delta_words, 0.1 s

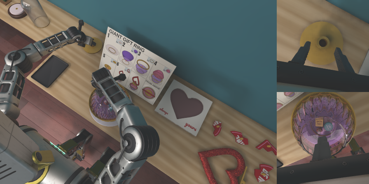R -102 752 265, 0 100 1, 67 1 -75, 0. L -265 881 678, 16 88 44, 94 0 -33, 60. Base. Camera 1741, 6 93 35, 100 -6 0

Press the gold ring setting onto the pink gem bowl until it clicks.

R down 19 tipnear 1 L right 5 down 27 away 13 tipaway 0 B500500500
